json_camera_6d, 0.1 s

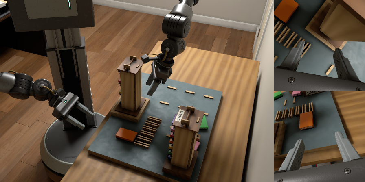R -201 115 1156, 82 57 5, -37 60 -71, 60. L 52 -14 1198, -39 72 57, -4 -64 77, 57. Base. Camera 1756, 0 -77 -64
{"right": {"position": [-0.201, 0.115, 1.156], "rotation": [0.437, -0.561, -0.703, -0.372, 0.598, -0.710], "gripper": 0.060}, "left": {"position": [0.052, -0.014, 1.198], "rotation": [-0.918, -0.277, -0.282, -0.044, -0.636, 0.770], "gripper": 0.057}, "base": [0.000, 0.000, 0.000]}

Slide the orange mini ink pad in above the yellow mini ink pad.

{"right": {"position": [-0.140, 0.133, 1.169], "rotation": [0.444, -0.556, -0.703, -0.380, 0.594, -0.709], "gripper": 0.060}, "left": {"position": [0.068, -0.040, 1.226], "rotation": [-0.893, -0.140, -0.428, -0.251, -0.635, 0.730], "gripper": 0.057}, "base": [0.000, 0.000, 0.000]}
